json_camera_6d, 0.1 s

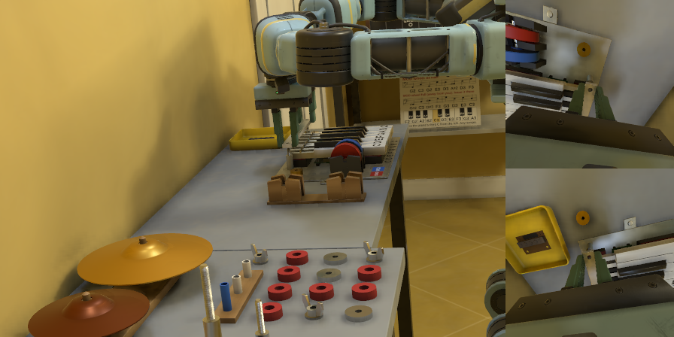R 123 -119 1948, 11 96 26, 96 -4 -27, 20. L 72 -59 1753, 11 96 26, -96 4 26, 20. Base. Camera 468, -11 -96 -26
{"right": {"position": [0.123, -0.119, 1.948], "rotation": [0.246, -0.275, 0.930, 0.964, -0.036, -0.265], "gripper": 0.020}, "left": {"position": [0.072, -0.059, 1.753], "rotation": [-0.241, 0.279, -0.930, -0.964, 0.039, 0.261], "gripper": 0.020}, "base": [0.000, 0.000, 0.000]}

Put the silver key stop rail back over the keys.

{"right": {"position": [0.123, -0.117, 1.949], "rotation": [0.249, -0.275, 0.929, 0.963, -0.035, -0.269], "gripper": 0.000}, "left": {"position": [0.072, -0.056, 1.753], "rotation": [-0.247, 0.280, -0.928, -0.963, 0.036, 0.267], "gripper": 0.000}, "base": [0.000, 0.000, 0.000]}
